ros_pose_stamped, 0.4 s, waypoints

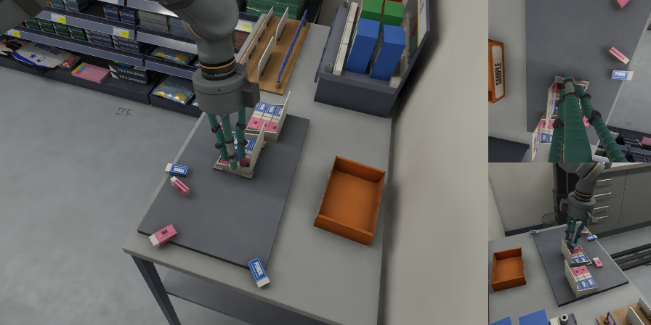R 562 -247 921, -13 -19 -97, -79 62 -2, 29. Camera 122 -396 1483, 60 17 -78, 31 -95 4
pose: {position: {x: 0.5618, y: -0.2471, z: 0.9208}, orientation: {x: 0.434, y: -0.893, z: 0.057, w: 0.099}}
gripper: {position: 0.0286}

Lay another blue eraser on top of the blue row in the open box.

pose: {position: {x: 0.6278, y: -0.2485, z: 0.9172}, orientation: {x: 0.251, y: -0.958, z: 0.092, w: 0.100}}
gripper: {position: 0.0261}
